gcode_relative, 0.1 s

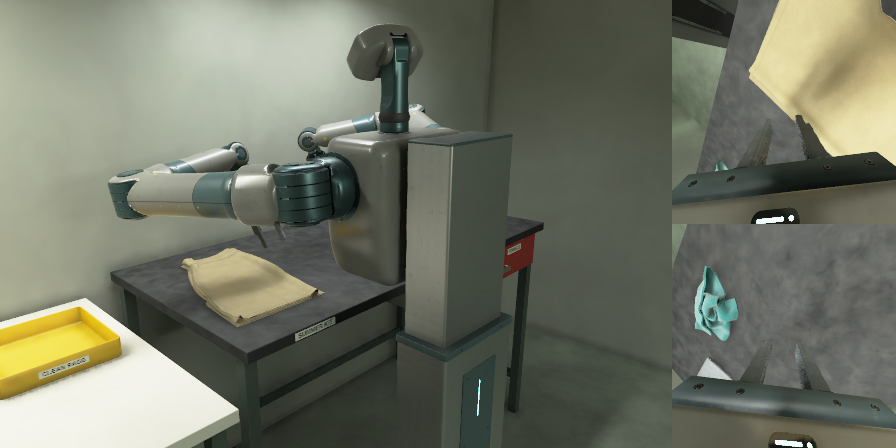R 647 -379 984, -15 -30 -94, 70 64 -32, 42. L 502 -3 984, -30 -27 -92, 67 62 -40, 44. Base. Camera -686 859 1432, 71 -66 -27, -68 -73 -2

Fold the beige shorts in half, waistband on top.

T1 G91 G1 X4.7 Y17.9 Z1.5 A1.4 B-0.4 C1.8 S45.5
T2 G91 G1 X12.0 Y10.0 Z1.8 A0.6 B-0.6 C2.6 S43.8
